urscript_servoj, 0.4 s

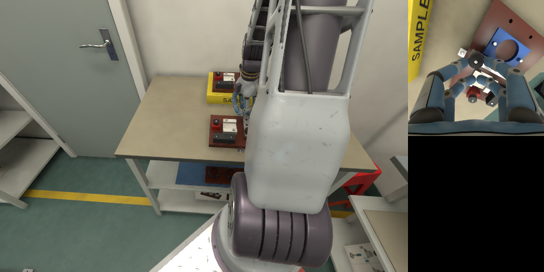R joints 45 27 118 0 35 146, 631 -338 78, 1 0 -100, -98 20 -1, 26, tips 18 -21 147, 18 22 147, -18 8 143, -18 -8 143. Torso joints 373. Base. Camera 287 141 543, 53 -42 -74, -63 -78 0
servoj([0.7915, 0.4650, 2.0654, 0.0076, 0.6033, 2.5421])
rq_move(202)
set_thumb([0.018, -0.021, 0.147])
set_index([0.018, 0.022, 0.147])
set_middle([-0.018, 0.008, 0.143])
set_ring([-0.018, -0.008, 0.143])
set_torso([0.373])
set_base([0.000, 0.000, 0.0000])

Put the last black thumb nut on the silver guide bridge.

servoj([0.8250, 0.4516, 2.0918, 0.0075, 0.5897, 1.5176])
rq_move(190)
set_thumb([0.018, -0.023, 0.146])
set_index([0.018, 0.024, 0.146])
set_middle([-0.018, 0.017, 0.144])
set_ring([-0.018, -0.018, 0.145])
set_base([0.000, 0.000, -0.0001])
